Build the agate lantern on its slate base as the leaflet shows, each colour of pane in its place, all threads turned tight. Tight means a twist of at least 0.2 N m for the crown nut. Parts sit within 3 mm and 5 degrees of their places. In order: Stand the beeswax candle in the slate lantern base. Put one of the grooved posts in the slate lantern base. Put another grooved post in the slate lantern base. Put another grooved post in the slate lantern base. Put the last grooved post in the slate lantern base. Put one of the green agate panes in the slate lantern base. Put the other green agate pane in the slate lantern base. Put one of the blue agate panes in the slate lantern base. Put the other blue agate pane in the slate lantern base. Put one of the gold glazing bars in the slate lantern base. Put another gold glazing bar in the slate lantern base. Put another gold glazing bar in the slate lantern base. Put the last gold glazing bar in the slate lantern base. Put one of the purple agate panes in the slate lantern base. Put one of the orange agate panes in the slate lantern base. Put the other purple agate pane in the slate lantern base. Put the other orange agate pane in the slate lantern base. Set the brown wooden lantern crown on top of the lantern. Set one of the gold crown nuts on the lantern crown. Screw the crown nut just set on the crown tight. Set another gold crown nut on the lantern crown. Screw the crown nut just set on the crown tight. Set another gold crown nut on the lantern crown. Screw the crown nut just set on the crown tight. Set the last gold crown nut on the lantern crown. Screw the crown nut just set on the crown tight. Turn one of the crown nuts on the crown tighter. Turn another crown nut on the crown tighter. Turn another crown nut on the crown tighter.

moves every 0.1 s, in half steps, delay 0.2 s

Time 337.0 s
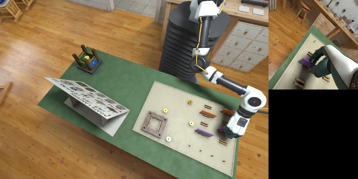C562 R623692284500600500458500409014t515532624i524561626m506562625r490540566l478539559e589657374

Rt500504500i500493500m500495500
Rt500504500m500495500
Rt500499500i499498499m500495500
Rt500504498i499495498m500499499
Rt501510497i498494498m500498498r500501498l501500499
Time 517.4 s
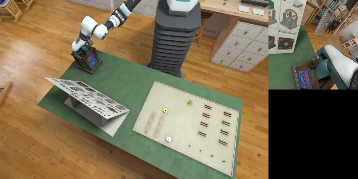C562 R409664399498600501405499469017t514524625i517568625m507545574r490541566l479540560e467646474

Rt493509500i507492500
Rt502510499i499490498
Rt509513499i494488497
Rt510512498i493488496
Rt510507500i494492498
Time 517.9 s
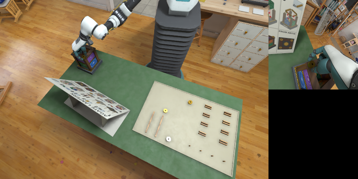C562 R409664399498600501405499469002t501535625i530558624m507545574r490541566l479540560e467646474

Rt511507499
Ri494492497
Rt512508497
Rt512509497i494491496
Rt512510497i494491496
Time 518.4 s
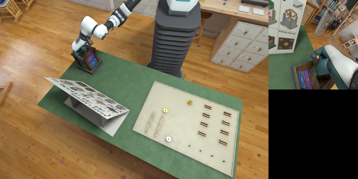C562 R409664399498600501405499469005t504533625i525559625m507545574r490541566l479540560e467646474

Rt512511497
Rt511513496i496489496
Ri498489496
Rt503498500i498503500
Rt501495500i499506500
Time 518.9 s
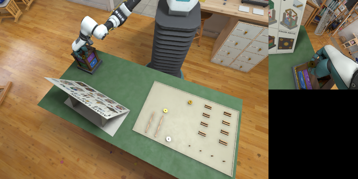C562 R409664399498600501405499469010t514529625i517563625m507545574r490541566l479540560e467646474

Rt498496500i501505500
Rt493498500i506502500
Rt487503500i512498500
Rt485507500i514494500
Rt490508499i510492499
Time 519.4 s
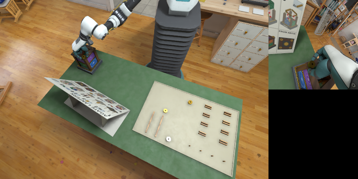C562 R409664399498600501405499469017t511525625i519568625m507545574r490541566l479540560e467646474

Rt498510499i502491499
Rt507512499i495489498
Rt510512499i493488497
Rt511507499i494491497
Rt511507499i495492497
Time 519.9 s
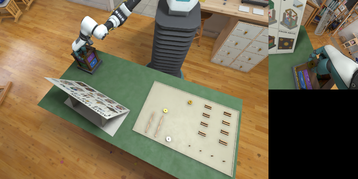C562 R409664399498600501405499469001t501535625i529558625m507545574r490541566l479540560e467646474

Rt511507499
Rt512508498i495492496
Rt512509498i494492496
Rt512509497i493491496
Rt512511497i494490496
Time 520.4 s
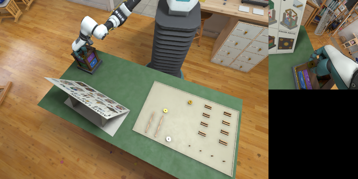C562 R409664399498600501405499469005t505532625i525560625m507545574r490541566l479540560e467646474

Rt511512496i495489496
Rt510513496i497489496
Rt504499500i497502500
Rt502496500i500505500
Rt500496500i501505500
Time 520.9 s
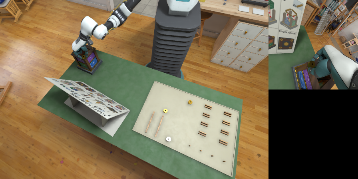C562 R409664399498600501405499469010t515528625i515563625m507545574r490541566l479540560e467646474

Rt496497500i505503500
Rt490501500i510500500
Rt485505500i513495500
Rt486508500i512493500
Rt494509499i505492499
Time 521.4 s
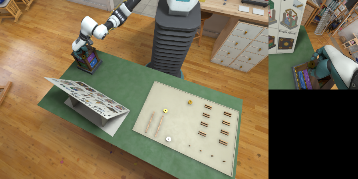C562 R409664399498600501405499469016t509525625i523567625m507545574r490541566l479540560e467646474

Rt504511499i498490498
Rt510513499i493487497
Rt512508500i494490498
Ri495492497
R504498501t511507499i495492497
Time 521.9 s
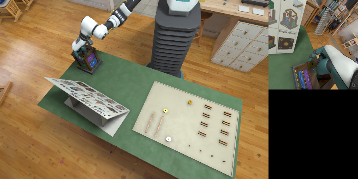C562 R409664399498600501405499469001t502535625i529558625m507545574r490541566l479540560e467646474

Rt511507498i494492496
Rt512508497i494492496
Rt512509497i493491496
Rt512510497i494491496
Rt511511496i494490496
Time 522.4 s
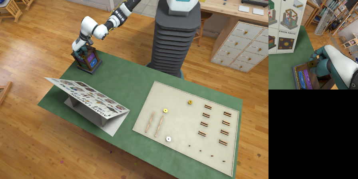C562 R409664399498600501405499469006t506532625i524561625m507545574r490541566l479540560e467646474

Rt510512496
Rt504499500i496501500
R501496502t502497500i498503500
Rt501495500i500505500
Rt498496500i503504500
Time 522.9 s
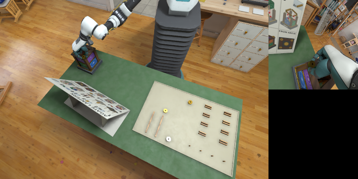C562 R409664399498600501405499469011t515528625i515564625m507545574r490541566l479540560e467647474

Rt492499500i508501500
Rt486504500i512497500
Rt485507500i513493500
Rt491508500i508492500
Rt501510500i501491499
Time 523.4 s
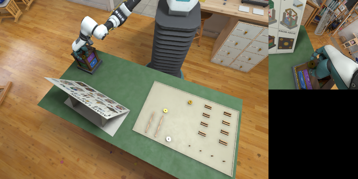C562 R409664399498600501405499469014t505526625i525566625m507545574r490541566l479540560e467646474

Rt509513499i495488497
Rt510513498i493488496
Rt510507499i494491497
Rt510507499
Rt511507499i495492497
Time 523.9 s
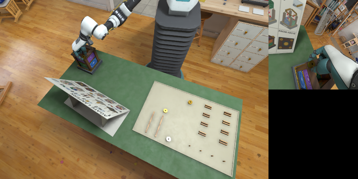C562 R409664399498600501405499469001t502535625i528558625m507545574r490541566l479540560e467646474

Rt511508498i494492496
R504496501t512508497i493492496
Rt513510497i494491496
Ri495490496
Rt511512496i496489496
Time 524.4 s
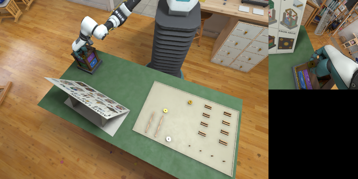C562 R409664399498600501405499469007t507531625i522561625m507545574r490541566l479540560e467646474

hold
Rt504498500i497502500
Rt501495500i499505500
Ri501505500
Rt495498500i506503500
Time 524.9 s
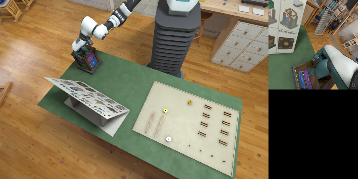C562 R409664399498600501405499469012t515528625i515564625m507545574r490541566l479540560e467646474

Rt489502500i511499500
Rt485506500i514494500
Rt488508500i510492500
Rt496509499i503492499
Rt505512499i496489498
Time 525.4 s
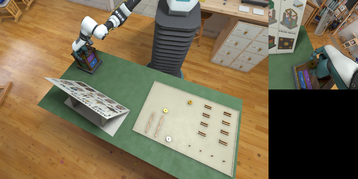C562 R409664399498600501405499469012t502528625i528565625m507545574r490541566l479540560e467646474

Rt510513498i493488496
Rt511507500i495491498
Ri495492497
Rt511507499i495492497
Rt511507498i494492496
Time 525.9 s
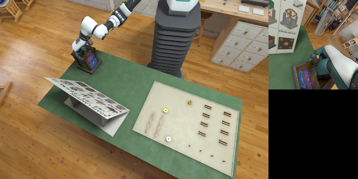C562 R409664399498600501405499469002t502535625i528558625m507545574r490541566l479540560e467647474

Rt512508497i494491496
Rt512509497i494491496
Rt512510497i494490496
Rt511512496
Rt510513496i497489496
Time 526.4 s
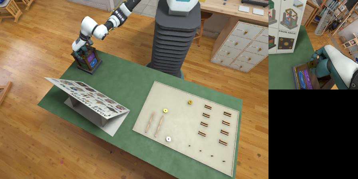C562 R409664399498600501405499469008t508530625i521562625m507545574r490541566l479540560e467646474

Rt504499500i497501500
Rt502496500i498504500
Rt500495500i499505500
Rt497497500i504504500
Rt491500500i509501500
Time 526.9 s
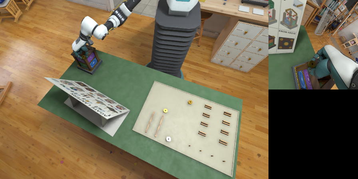C562 R409664399498600501405499469014t515527625i515566625m507545574r490541566l479540560e467647474

Rt486505500i514496500
Rt486507500i513493500
Rt493508499i507492499
Rt502510499i499490498
Rt509513499i494487497
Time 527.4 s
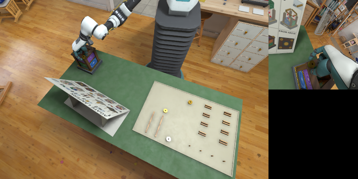C562 R409664399498600501405499469010t500529625i531563625m507545574r490541566l479540560e467646474

Rt510512499i493488497
Rt510507500i494492498
Rt510507499i494492497
Rt511507498i494492496
Rt512508498i494492496
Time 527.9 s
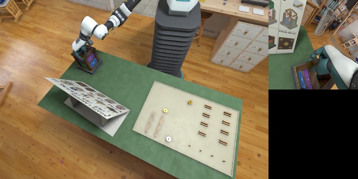C562 R409664399498600501405499469002t503535625i528558625m507545574r490541566l479540560e467646474

Rt512509497i494491496
Rt512510497i494491496
Rt512511496i495490496
Ri496489496
Rt509513496
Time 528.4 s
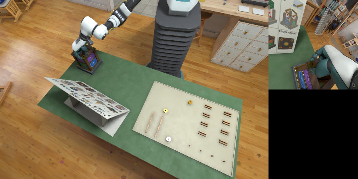C562 R409664399498600501405499469009t509530625i520562625m507545574r490541566l479540560e467646474

Rt503509498i499492498
Rt501500499i500501499
Rt500495500i500506500
Ri500505500
hold
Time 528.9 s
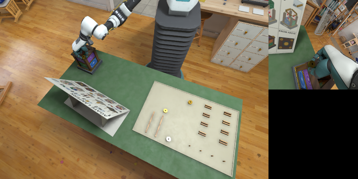C562 R409664399498600501405499469012t515528624i515564625m507545574r490541566l479540560e467647474

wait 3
Rm500499500
Rl500499500
hold
Rt500506500i500496501m499499500
hold
Rt500506500i500495500
Rt499501500i500493500
Rt500501499i500496499
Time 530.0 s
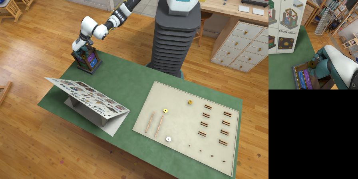C562 R409664399498600501405499469012t515527625i515566626m506543574r490541566l479539560e467647474

Rt500506498i501493498r500500499l500500499
Rt501511497i502490496m500500497r500500497l500500498
Rt501514496i502488496l501500497
Rm500500497r500500497
Rm500500497r500500497l501501497
Rt500512497m500500497r500500497
Rm500500497r500500497l500500498
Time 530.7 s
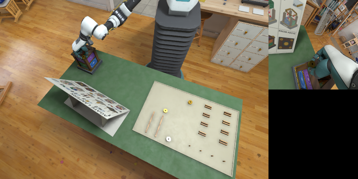C562 R409664399498600501405499469009t516529624i516563625m506543571r490541563l479539557e467647474

Rm500500497r500500497l500500498
hold
Rt501512497m500500497r500501497l500501498
hold
Rm500500497l500501498
hold
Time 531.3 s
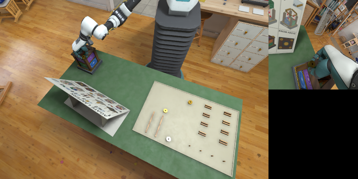C562 R409664399498600501405499469009t515529624i516563625m506544566r490541558l479540553e467647474

Rm500501498r499501499l500501499
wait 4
Rt501506498i501494498m500500501r500500501l500500501
Rt500496500i500504500m500500502r500499502l500499502
Rt498495500i501505500m500500503r500499503
Rt493497500i507503500m500500503l501499502
Rt488502500i512498500r500500502
Rt486507500i514493500m500500502l501500502
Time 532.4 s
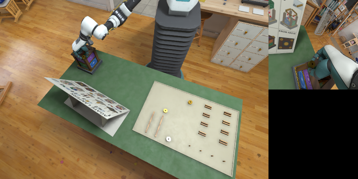C562 R409664399498600501405499469015t514525624i516567625m506544565r490541559l478540553e467647474

Rt490508500i509492500r500500502
Rt498509500i501491499m500500502
Rt506511499i495489497
Rt510512498i493487496
Rt511508499i494491497r500500501l500500501
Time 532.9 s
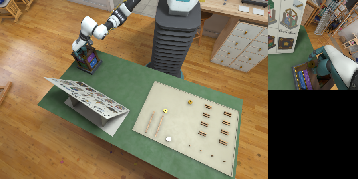C562 R409664399498600501405499469002t500534624i530558625m506544568r490541561l479540555e467646474

hold
Rt511507499i494491497m500500501
Rt512508498i494491496
Rt512508497i493491496
Rt513510497i493490496
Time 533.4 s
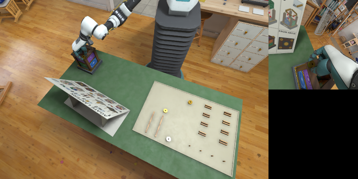C562 R409664399498600501405499469003t504533624i527559626m506544569r490541562l478540556e467646474

Rt513511497i494489496
Rt511512496i495488496
Rt509514496
Rt504499499i498501499
Rt502496500i500504500
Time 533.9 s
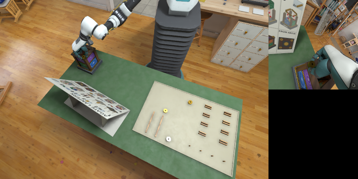C562 R409664399498600501405499469010t514529625i516563626m506544569r490541562l478540556e467646474

Rt500496500i499505500
Rt495497500i503503500
Rt489501500i510500500
Rt485505500i515495500
Rt486508500i514493500
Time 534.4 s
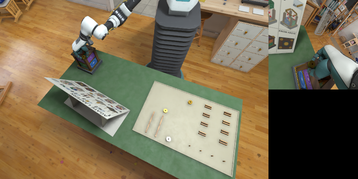C562 R409664399498600501405499469016t514525625i517567626m506545570r490541562l478540556e467647474

Rt494509499i506491499
Rt503511499i497489498
Rt509513498i492487496
Rt511508500i493490497
Rt511507499
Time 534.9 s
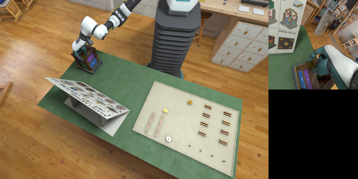C562 R409664399498600501405499469002t501534624i530558625m506545570r490541562l478540556e467647474

Rt511507499i495491497
Rt511508498i494491496
Rt511509498i493491496
Rt512510497i493490496
Rt512511496i494490495
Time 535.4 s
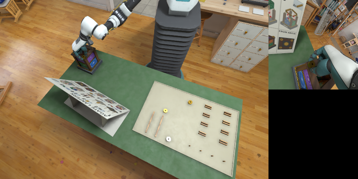C562 R409664399498600501405499469005t505532625i525560626m506545570r490541562l478540556e467646474

Rt512512496i495488496
hold
Rt505500500i497500500
Rt503497500i499503500
Rt502495500i499505500
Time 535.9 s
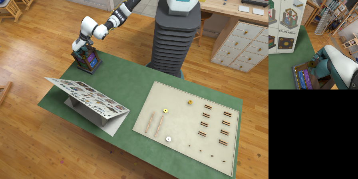C562 R409664399498600501405499469010t514529625i515563626m506544569r490541562l478540556e467646474

Rt499496499i502503499
Rt492499500i508501500
Rt486504500i514497500
Rt484508500i514493500
Rt491509499i509492499
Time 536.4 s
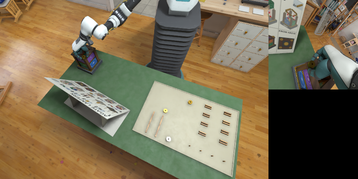C562 R409664399498600501405499469016t512524624i520567626m506545570r490541562l478540556e467646474

Rt500510499i501490498
Rt507512499i494488497
Rt510512499i493488497
Rt511507500i494491498
Ri494491497
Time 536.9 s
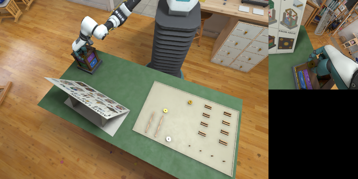C562 R409664399498600501405499469001t502535624i529557625m506545570r490541562l478540556e467647474

Rt511507498i494492496
Rt511507498i493491496
Rt512508497i494491496
Rt512509497i494491496
Rt512511497i495490496
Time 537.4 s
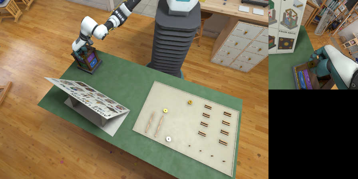C562 R409664399498600501405499469005t505532624i525560626m506545570r490541562l478540556e467646474

Rt511512497i495489496
Rt510512497
Rt505498500i498502500
Rt503495500i500505500
Rt501495500i501505500
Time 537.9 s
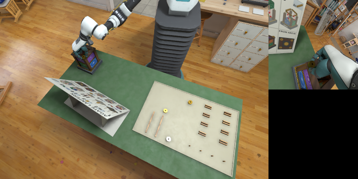C562 R409664399498600501405499469009t512529625i517563626m506545570r490541562l478540556e467646474

Rt495498500i505502500
R502498501t490502500i510498500
Rt487506500i513494500
Rt490508499i510492499
Rt496509499i503492499
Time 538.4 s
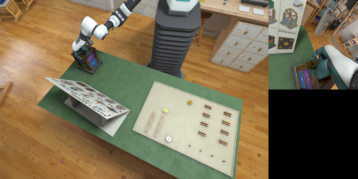C562 R409664399498600501405499469015t508526625i524566626m506545570r490541562l478540556e467647474

Rt505511499i496489498
Rt510512499i493488497
Rt511508500i494491497
Rt510507500
hold
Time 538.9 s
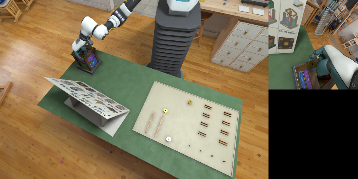C562 R409664399498600501405499469000t502535624i529557625m506545570r490541562l478540556e467647474

Rt510507499i495492497
Rt511507499
hold
R503496503500500500500t511507499
Ri495492496
hold
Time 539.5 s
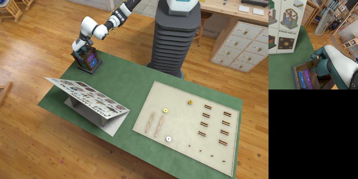C562 R409664399498600501405499469002t503534624i527558626m506545570r490541562l478540556e467647474

Rt502498500i499501500
Rt500495500i502503500
Rt499495500i503504500
Rt498497500i503502499
R502496501t497500500i504499500
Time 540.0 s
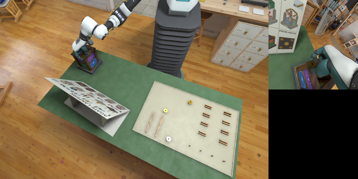C562 R409664399498600501405499469007t504531624i526562626m506545570r490541562l478540556e467646474

Rt496502500i504497500
Rt496503500i503497500
Rt499505500i500496499
Rt505508500i496492499
Rt510512499i493488497
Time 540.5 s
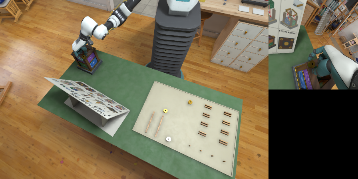C562 R409664399498600501405499469007t498531624i532561625m506545570r490541562l478540556e467647474

Rt511511499i493488497
Rt511506500i495491497
Ri495492497
hold
Rt510507499
hold
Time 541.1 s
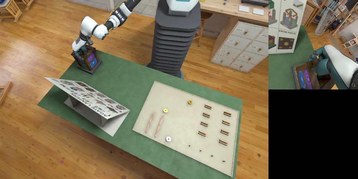C562 R409664399498600501405499469001t503535624i528557626m506545570r490541562l478540556e467646474

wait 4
Rt506506499i498493497
Rt501499500i501500499
Rt497495500i503504500
Rt500494500i501505500
Rt504493500i496507500
Rt510493500i491506500
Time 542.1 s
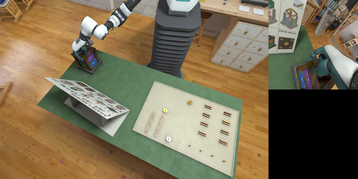C562 R409664399498600501405499469005t501532624i529560625m506545570r490541562l478540556e467646474

Rt512495500i488505500
Rt499501500i501499500
Rt502500500i498501500m500499503r500500502l500500501
Rt504500500i497502500m500499505l501499503
Rt506499500r500500502
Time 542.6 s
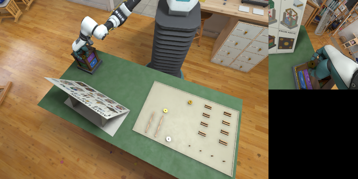C562 R409664399498600501405499469015t509526624i522566625m506544570r490541562l478540556e467647474

Rt504506500i495498500r500499503
Rt501505500r500499502l500500501
Ri499496500
Rt500499500i500495500
Ri500495500
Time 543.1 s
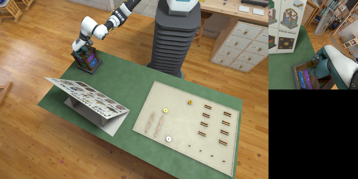C562 R409664399498600501405499469012t515528625i515566625m506543574r490540566l479539559e467647474

Rt500502500i500498500
Rt502517496i503485495m500500498r500500499l500500499
Rt503531488i505472487m500500497r500500497l501500497
Rt505540481i507464480
Rm500500497r500500497
Rt505539481i506463480m500500497r500500497l501500498
Rm500500497l500500498
Rm500500497r500500497l500500498
